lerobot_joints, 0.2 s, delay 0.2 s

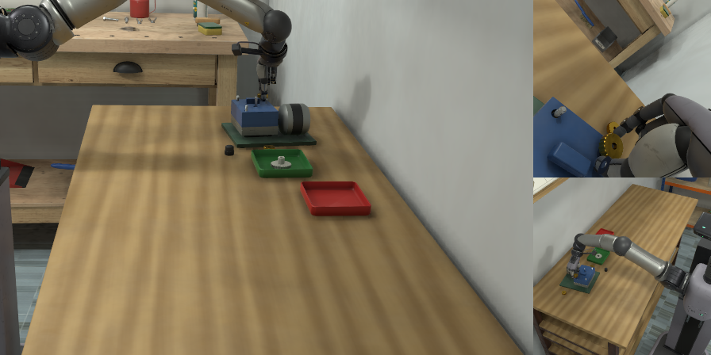R joints 155 53 -86 64 63 -77 -115, 201 -657 89, 1 0 -100, 100 5 1, 15, tips 13 21 105, 13 59 105, 5 38 53, -8 36 47. Torso joints 713. Base. Camera -1640 -605 549, 94 -4 -34, -2 -100 4
{"j1.pos": 154.6, "j2.pos": 52.6, "j3.pos": -86.3, "j4.pos": 63.9, "j5.pos": 62.6, "j6.pos": -76.8, "j7.pos": -114.8, "grip.pos": 19, "thumb_x.pos": 13.4, "thumb_y.pos": 20.5, "thumb_z.pos": 104.6, "index_x.pos": 13.4, "index_y.pos": 58.8, "index_z.pos": 105.4, "middle_x.pos": 5.2, "middle_y.pos": 38.1, "middle_z.pos": 52.8, "ring_x.pos": -8.2, "ring_y.pos": 35.9, "ring_z.pos": 47.1, "t1.pos": 713.2, "forward.pos": 0.0, "left.pos": 0.0, "turn_left.pos": 0.0}

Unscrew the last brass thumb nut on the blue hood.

{"j1.pos": 144.5, "j2.pos": 32.8, "j3.pos": -83.4, "j4.pos": 95.2, "j5.pos": 86.0, "j6.pos": -40.5, "j7.pos": -83.3, "grip.pos": 22, "thumb_x.pos": 13.0, "thumb_y.pos": 17.5, "thumb_z.pos": 104.6, "index_x.pos": 13.4, "index_y.pos": 60.1, "index_z.pos": 105.4, "middle_x.pos": 5.2, "middle_y.pos": 36.4, "middle_z.pos": 59.1, "ring_x.pos": -8.2, "ring_y.pos": 34.9, "ring_z.pos": 51.1, "t1.pos": 713.7, "forward.pos": 0.1, "left.pos": 0.1, "turn_left.pos": 0.0}
